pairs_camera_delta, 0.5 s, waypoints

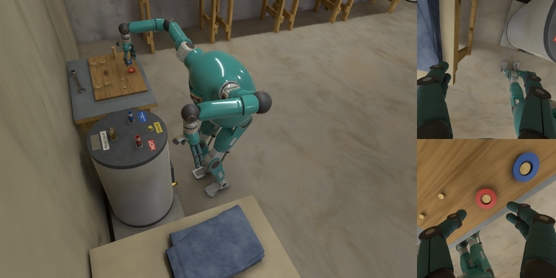R -553 -551 2030, -3 69 73, 26 -70 67, 72, tips 0 -45 145, 12 44 147, -12 44 146. L -77 62 1275, -3 69 73, -52 -63 57, 126, tips 0 75 145, 12 -74 147, -12 -74 147. Base. Camera 2001, 3 -69 -73

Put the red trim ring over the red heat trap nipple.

R: position x=-8 y=+43 z=+48 rotation rx=-0.1 ry=+0.1 rz=+0.5 thumb thumb_x=+0 thumb_y=+0 thumb_z=+0 index index_x=+0 index_y=+1 index_z=+0 middle middle_x=+0 middle_y=+0 middle_z=+0 | L: position x=+0 y=+0 z=+0 | base forward=+0 left=+0 turn_left=+0.0
